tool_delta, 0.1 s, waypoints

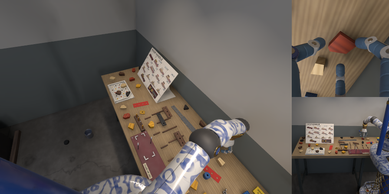R 471 794 328, -1 100 0, 97 1 26, 58, tips 0 -37 147, 32 18 147, -32 19 146. Base. Camera 842, 3 74 68, 100 -4 0

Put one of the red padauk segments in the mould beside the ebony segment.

R500501505499500502501t500499500i500500500m500500500 B500501500
